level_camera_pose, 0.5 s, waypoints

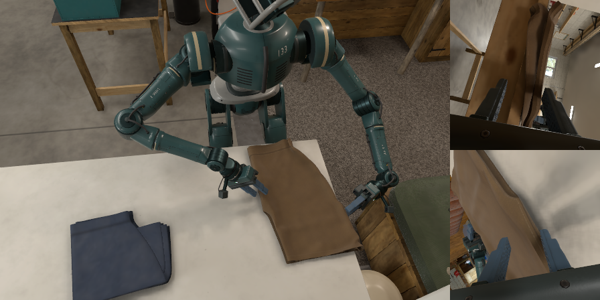R 120 1042 559, 69 70 -18, -67 71 20, 43. L 434 1092 507, -81 8 -59, -6 -100 -5, 50. Base. Camera 1086, 0 82 58, 100 0 0
R530760390569570482433571520043 L609773377419508441494400495050 B500500500

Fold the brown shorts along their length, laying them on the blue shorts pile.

R531763389569570482433571520043 L606768378419507441494400496050
